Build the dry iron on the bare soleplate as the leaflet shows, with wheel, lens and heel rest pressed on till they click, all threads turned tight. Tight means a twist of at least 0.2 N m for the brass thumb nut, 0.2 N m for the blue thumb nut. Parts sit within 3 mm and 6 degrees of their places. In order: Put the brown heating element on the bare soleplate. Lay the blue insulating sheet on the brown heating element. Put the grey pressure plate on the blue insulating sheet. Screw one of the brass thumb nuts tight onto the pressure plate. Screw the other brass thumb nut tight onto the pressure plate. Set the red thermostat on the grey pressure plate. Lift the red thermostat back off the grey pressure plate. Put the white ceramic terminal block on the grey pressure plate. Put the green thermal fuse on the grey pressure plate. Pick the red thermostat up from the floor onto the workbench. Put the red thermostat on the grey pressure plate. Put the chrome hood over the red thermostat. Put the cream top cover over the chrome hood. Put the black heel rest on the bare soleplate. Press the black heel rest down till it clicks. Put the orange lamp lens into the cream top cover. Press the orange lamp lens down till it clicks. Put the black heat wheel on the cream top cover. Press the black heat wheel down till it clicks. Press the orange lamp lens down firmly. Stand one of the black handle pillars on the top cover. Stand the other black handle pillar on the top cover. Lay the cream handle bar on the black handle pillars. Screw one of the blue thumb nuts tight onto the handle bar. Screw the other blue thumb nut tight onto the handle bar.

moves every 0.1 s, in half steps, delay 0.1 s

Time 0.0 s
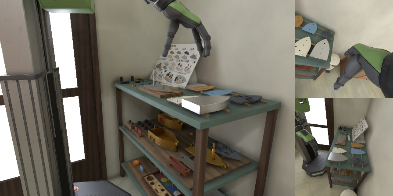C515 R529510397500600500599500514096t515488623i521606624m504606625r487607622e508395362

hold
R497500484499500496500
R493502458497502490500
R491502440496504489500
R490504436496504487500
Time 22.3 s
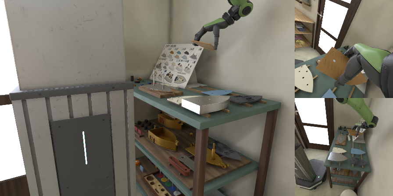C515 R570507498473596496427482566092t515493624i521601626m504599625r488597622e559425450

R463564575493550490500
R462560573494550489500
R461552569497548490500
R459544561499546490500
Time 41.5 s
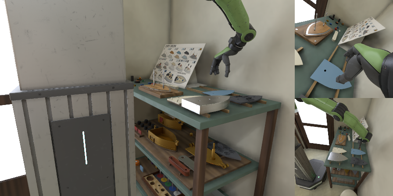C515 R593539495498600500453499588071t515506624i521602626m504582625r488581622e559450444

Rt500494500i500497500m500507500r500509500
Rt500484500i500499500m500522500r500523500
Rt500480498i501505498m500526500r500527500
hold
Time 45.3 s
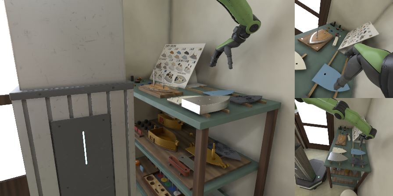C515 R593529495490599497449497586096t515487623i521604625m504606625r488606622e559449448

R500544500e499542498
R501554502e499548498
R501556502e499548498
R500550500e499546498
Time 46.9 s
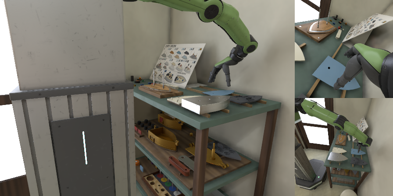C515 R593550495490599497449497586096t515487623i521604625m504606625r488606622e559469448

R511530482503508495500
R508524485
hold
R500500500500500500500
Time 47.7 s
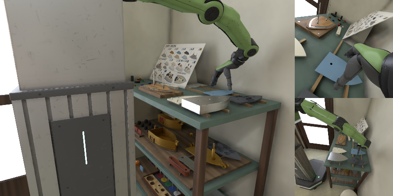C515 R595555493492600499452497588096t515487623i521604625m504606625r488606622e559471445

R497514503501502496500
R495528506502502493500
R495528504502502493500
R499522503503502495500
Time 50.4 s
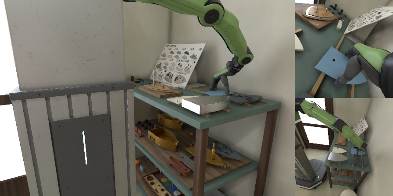C515 R594564494500600502456498590093t515493624i521602625m504600625r488597622e559474442

R500494500498498501500
hold
R498496501
R500498500501500502500
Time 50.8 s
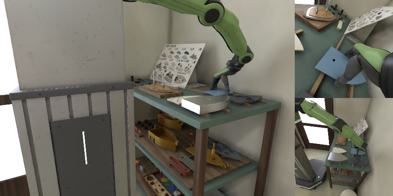C515 R594563494500600501455499589093t515493624i521602625m504600625r488597622e559473443

Rt498504501
hold
hold
R498492501
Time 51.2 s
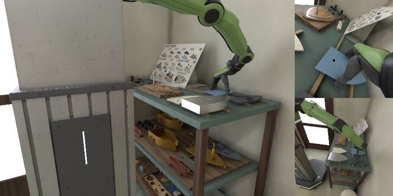C515 R594563494499600501455498589093t514493624i521602625m504600625r488597622e559473443

R498480501e500482500
R500468500e500468500
R499456498e501460502
R497446499e501452502
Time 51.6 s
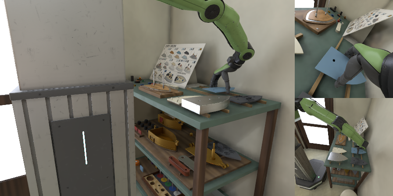C515 R594556494499600501455498589093t514493624i521602625m504600625r488598622e559467443

R497444499t501504501e501452504
R497448499e501452502
R497454499e500454500
R497452499e500454500
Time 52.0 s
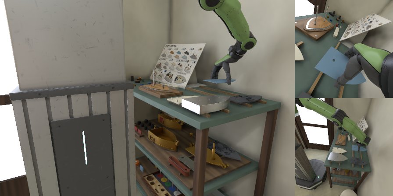C515 R595546494498600501455498589093t515493624i521602625m504600625r488597622e559459443

R497454499e500456500
R497454499e500456500
R497454499e500456500
R497452499e501454502
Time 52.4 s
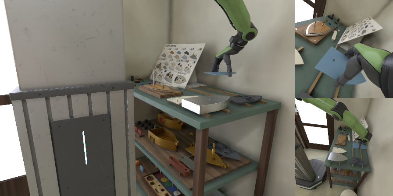C515 R594535494498600501455498589093t515493624i521602625m504600625r488597622e559447443

R497452499e501454502
R497452499e500454500
R497460499e499456498
R497474499e499466496
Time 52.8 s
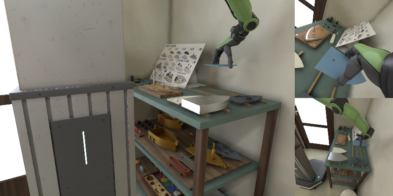C515 R594526494499600501455498589093t515493624i521602625m504600625r488597622e559437443

R497488499e499484498
hold
hold
hold
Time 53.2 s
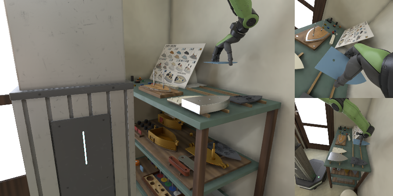C515 R594525493499600501455498589093t515493624i521602625m504600625r488597622e559435443

R501494502
R500490500e501490502
R500490500e500488500
Rt499504501m501497501
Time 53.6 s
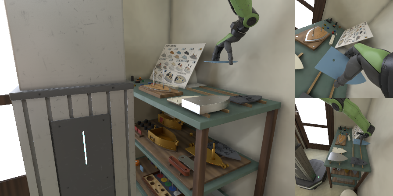C515 R594523494499600501455499589093t515493624i521602625m504600625r488597622e559434443

hold
hold
hold
R488508516500506500500
R475518535498516501500
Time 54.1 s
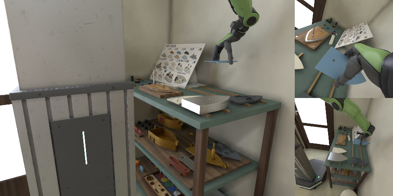C515 R593524495499600501457498590093t515492624i521602625m505599626r488597622e559434443

R463528556497524499500
R452532566497530499500
R440534569499536498500
R433530565501538497500
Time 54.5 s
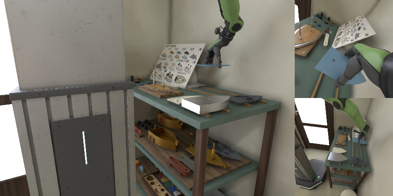C515 R585530506499600499473500596093t515492624i521602625m505599626r488597622e559433445

R430524558503538497500
R427516548505536496500
R429510541506536494500
R429502535508536493500
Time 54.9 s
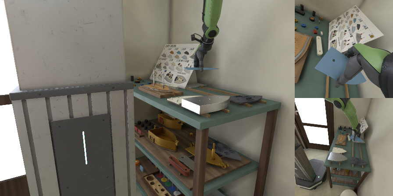C515 R568535519502600502504498600093t515492624i521602625m505599626r488597622e558431447

R431494528511536494500
R433488525513534494500m499498500
R435480519513534494500
R435474514513534494500
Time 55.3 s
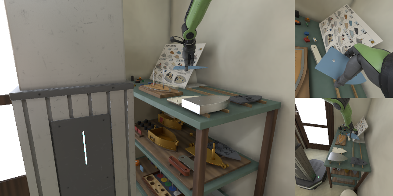C515 R554532524508599509530489595093t515492624i521602625m504599626r488597622e558435447

R436470510513536494500
R434468504511536494500
R427470496508538498500
R423476489503540501500
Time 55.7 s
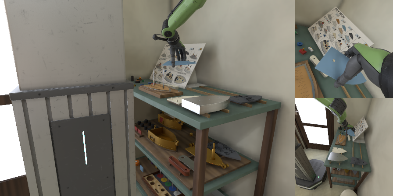C515 R539526525514598514553480582093t515492624i521602625m504599626r488597622e554447442

R423492482496542508500
R426508479492542513500
R433520479488540516500
R442524483488538516500
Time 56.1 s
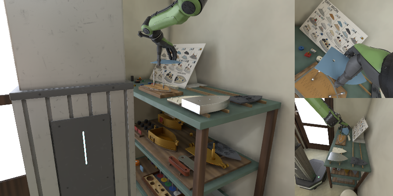C515 R525526522510599507575488565093t515492624i521602625m504599626r488597622e543464440

R456522487490532514500
R467518489490522509500
R481510493494512506500
R493504498
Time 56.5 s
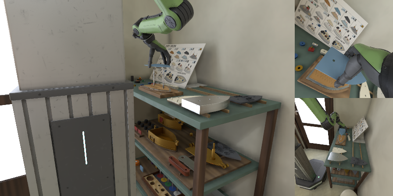C515 R515530519502600498588499548093t515492624i521602625m504599626r488597622e529478442

R500500500500500500500
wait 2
R500500500
hold
R502500499502502499500
hold
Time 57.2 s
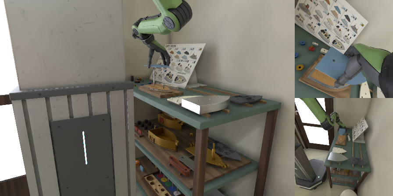C515 R515530519502600499588499548093t515492624i521602625m504599626r488597622e529478442

R502500499
hold
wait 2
R500502500
R500514500e501518502
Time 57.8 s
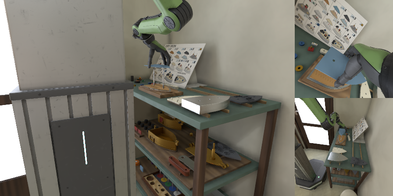C515 R516530519502600499588499547093t515492624i521602625m504599626r488597622e529477442

R498532501e501536502
R498546501e498546501
R498552501e497548499
R498556501e496548499
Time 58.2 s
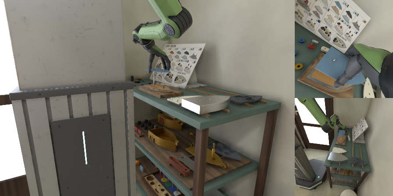C515 R516540519501600499588499547093t515492624i521602625m504599626r488597622e529486442

R498550501e497546499
R498544501e500544500
R500544500e500544500
R499540498e500544500
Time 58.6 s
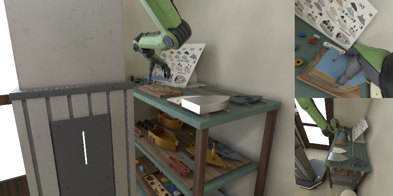C515 R516549519501600499588499547093t515492624i521602625m504599626r488597622e529494442

R499528498e503536501
hold
hold
hold
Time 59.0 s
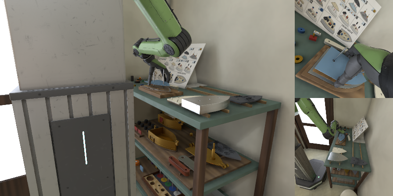C515 R516554519502600499588499547093t515492624i521602625m504599626r488597622e530501442

hold
hold
R498502501
hold
R498504501
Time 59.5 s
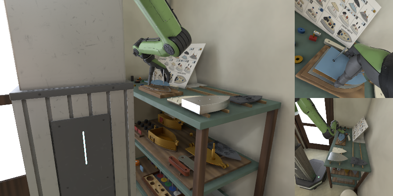C515 R516554519502600499588499547093t515492624i521602625m504599626r488597622e529501442

R500506500498500501500
R500506500
R500506500
R500508500501498502500
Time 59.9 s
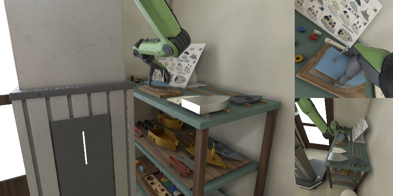C515 R516555519501600498588500547093t515492624i521602625m504599626r488597622e529501442

R500508500
R500510500
R500510500
hold
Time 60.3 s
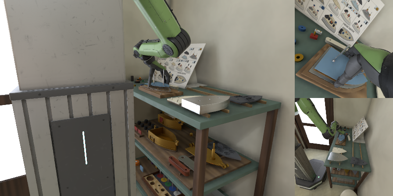C515 R516557519500600498588501548093t515492624i521602625m504599626r488597622e528502441

R500504500500500500500
hold
Rm501499500
hold
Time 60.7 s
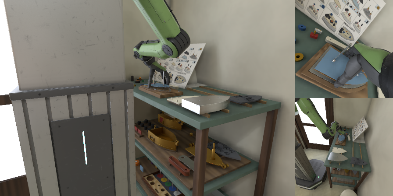C515 R516557519500600498588501548093t515492624i521602625m504599625r488597622e528502441

hold
Rt500504501m501498500
Rt500502500m500499500
Rt500499500i500501500m499500500r500501500
Rt500498500i500502500m500502500r500502500
R497500499t500497499i500503499m500503500r500503500
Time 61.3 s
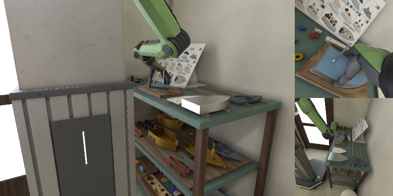C515 R516557519500600498588501548095t515491624i521603625m504600625r488598622e528502441

Rt500497499i500503499m500505500r500504500
Rt500497499m500505500r500507500
Rm500504500r500506500
hold
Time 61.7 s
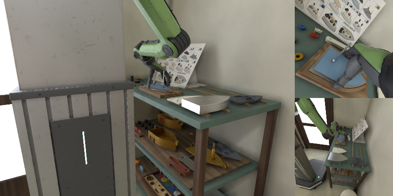C515 R516557519500600498588501548096t515488623i521606624m504605625r488604622e528502441

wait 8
R500498500
R500496500
R500492500
R498486501499502498500
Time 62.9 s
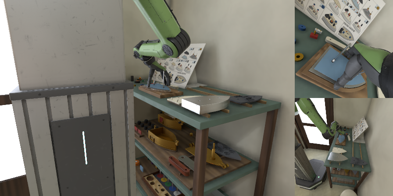C515 R516557519500600498588500548096t515488623i521606624m504606625r488606622e529502441

R498478501501502497500
R498472501501500497500
R499468498501500496500
R500466500501500496500
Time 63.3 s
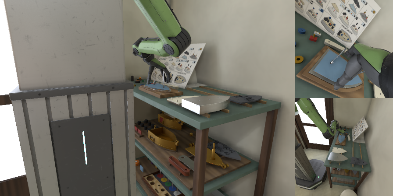C515 R515551519503600499588498547096t515488623i521606624m504606625r488606622e530501443

R500460500503500495500
R500456500502502493500
R499466498
hold
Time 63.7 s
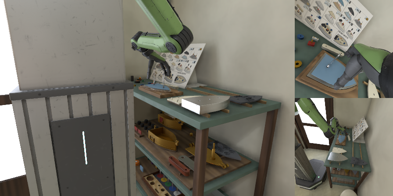C515 R516543519507600500588494547096t515488623i521606624m504606625r488606622e532498445

hold
R501502502502496499500t500502501i500498501m500498500r500498500
R512506511510480499500t500501500i500499500m500499500r499500500
R522512518516464499500
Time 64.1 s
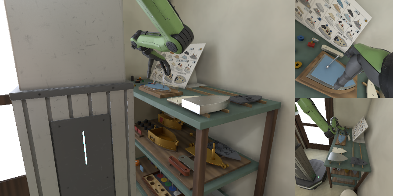C515 R516543520507600504585492552096t515488623i521605625m504605625r488605622e534497443

R528516521519456500500m500501500r500501500
R528516521520452502500
R529514520516452503500
R531510519510452505500
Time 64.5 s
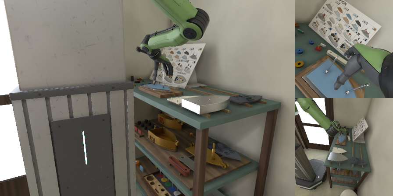C515 R523546525503598518563484576096t515488623i521605624m504606625r488606622e549481440

R533508517504454507500
R533508517499456509500
R534510514494458508500
R535510510488458510500
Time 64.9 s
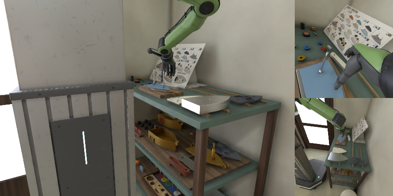C515 R530548528491598517536487592096t515488623i521605624m504606625r488606622e557460447

R537510503485460511500
R541512496485462511500
R547512483485464511500
R552510471485466511500
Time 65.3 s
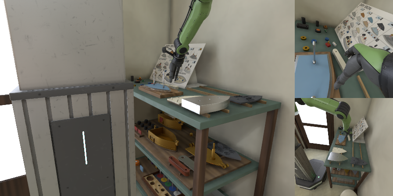C515 R538551527480598502508499600096t515488623i521605624m504606625r488606622e557449455

R558506457487466511500
R565502446488466510500
R574500437490468509500
R579496431494470506500
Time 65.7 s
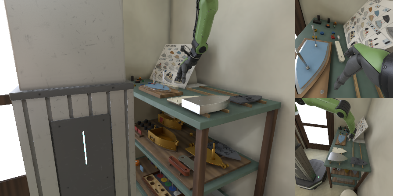C515 R552552515475596488483508598096t515488623i521605624m504606625r488606622e558448454

R584492434498474501500
R587484437503478497500
R588478439505482496500
R586474441507484496500
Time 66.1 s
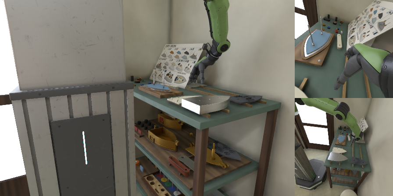C515 R571549501478596486467507594096t515488623i521605624m504606625r488606622e559451449

R585470444509486495500
R583462442508486493500
R580458441510488493500
R577454440512490490500
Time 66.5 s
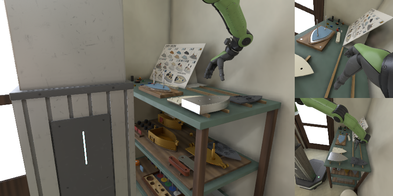C515 R590541489484598491458502591096t515488623i521605624m504606625r488606622e559454444

R569452440512490490500
R560452443510492491500
R548460453508494491500
R535470464506496492500
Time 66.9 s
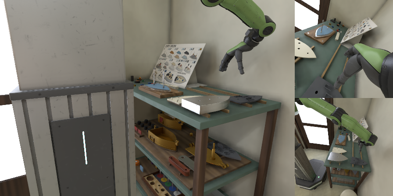C515 R604531478491600498452498588096t515488623i521605624m504606625r488606622e559458441

R517484482
R505494494
hold
hold
hold
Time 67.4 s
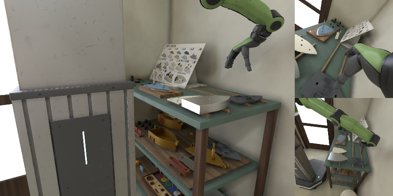C515 R606529475493600499452498588096t515488623i521605624m504606625r488606622e559459441

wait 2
B500500496
B500500484
B500500471
R501500496 B500500466
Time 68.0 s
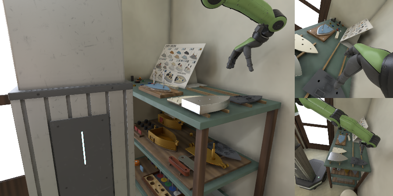C515 R609529469493600499456498590096t515488623i521605624m504606625r488606622e561458436

B500500476
hold
R497498505
hold
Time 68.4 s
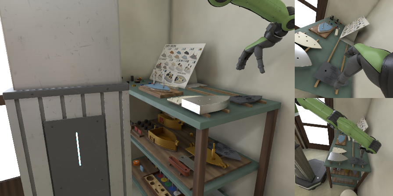C515 R612529461493600500460497591096t515488623i521605624m504606625r488606622e563459431

hold
hold
hold
hold
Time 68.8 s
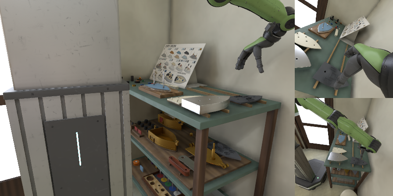C515 R612529461493600500459498591096t515488623i521605624m504606625r488606622e563458431

hold
hold
hold
hold
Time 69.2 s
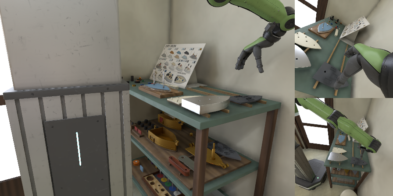C515 R612529461493600500459498591096t515488623i521605624m504606625r488606622e563458431

R500504500
R500516500e500518500
R500534500e500536500
R500546500e500546500
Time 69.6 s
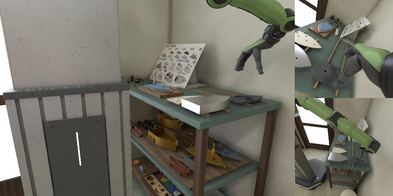C515 R612533461493600500459498591096t515488623i521605624m504606625r488606622e563462431

R501554502e499546498
R500554500e499546498
R500548500e499546498
R502544499e500544500
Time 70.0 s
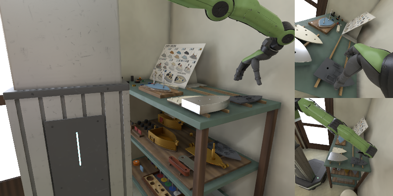C515 R612545461494600499460498591096t515488623i521605624m504606625r488606622e563472431

R502542499e500544500
R500534500e501542502
R500520500e501530504
hold
